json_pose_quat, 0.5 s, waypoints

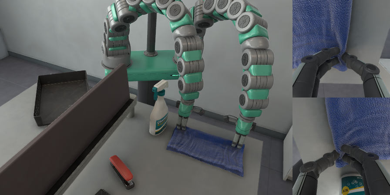R 527 81 31, 0 0 -100, 84 -54 0, 3, tips 0 -12 146, 12 8 147, -12 9 147. L 652 291 32, 0 0 -100, -84 54 0, 1, tips 0 8 146, 12 -10 147, -12 -10 147. Camera 1311 -207 814, -79 11 -61, 12 99 3
{"right": {"position": [0.527, 0.081, 0.031], "rotation": [0.000, 0.878, 0.479, -0.001], "gripper": 0.003, "thumb": [0.000, -0.012, 0.146], "index": [0.012, 0.008, 0.147], "middle": [-0.012, 0.009, 0.147]}, "left": {"position": [0.652, 0.291, 0.032], "rotation": [0.001, 0.480, -0.877, 0.000], "gripper": 0.001, "thumb": [0.000, 0.008, 0.146], "index": [0.012, -0.010, 0.147], "middle": [-0.012, -0.010, 0.147]}}

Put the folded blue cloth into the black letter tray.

{"right": {"position": [0.527, 0.082, 0.107], "rotation": [-0.001, 0.878, 0.479, -0.001], "gripper": 0.000, "thumb": [0.000, 0.004, 0.139], "index": [0.012, -0.008, 0.141], "middle": [-0.012, -0.002, 0.142]}, "left": {"position": [0.651, 0.292, 0.106], "rotation": [0.002, 0.480, -0.878, -0.001], "gripper": 0.000, "thumb": [0.000, 0.005, 0.146], "index": [0.012, -0.002, 0.147], "middle": [-0.012, -0.006, 0.146]}}
